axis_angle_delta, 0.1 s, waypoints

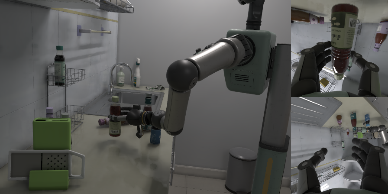R 447 -260 321, 41 79 -45, -88 48 3, 66, tips 0 -42 145, 23 41 146, 0 41 147, -23 42 146. L 532 367 126, 99 -7 -14, 7 100 0, 46, tips 0 36 145, 23 -28 147, 0 -28 146, -23 -28 146. Base. Camera -161 1384 502, 46 -86 -22, -87 -49 6

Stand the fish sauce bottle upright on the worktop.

right position: 0.0 -0.1 0.0; rotation: 0.27 -0.87 -0.42 0.7; gripper: 6.7; thumb: 0.0 -0.1 0.0; index: 0.0 0.0 0.0; ring: 0.0 0.0 0.0
left position: 0.0 0.0 0.1; rotation: 0.10 -0.99 -0.07 0.3; gripper: 3.1; thumb: 0.0 -2.0 -0.5; index: 0.0 1.3 -0.4; middle: 0.0 0.9 -0.2; ring: 0.0 1.0 -0.2
base: -0.1 0.0 0.0
